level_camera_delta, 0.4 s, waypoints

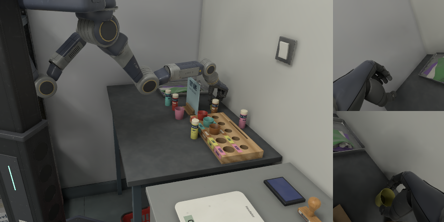R 263 542 1245, -3 100 4, 79 0 61, 39, tips 15 17 124, 24 71 125, 7 71 126, -9 40 61, -21 39 55. L -249 339 1373, 31 89 34, -20 41 -89, 28, tips 15 -25 125, 21 -68 126, 4 -68 125, -12 -69 121, -27 -71 109. Base. Camera 1451, 1 44 90, 100 -3 0

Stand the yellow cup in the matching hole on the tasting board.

R500485501500500500485t500508499i500497499m500495499r499502497l500501498 L500500500500500500501t499501500i500500500m500500500r500500500l500500500 B500500500
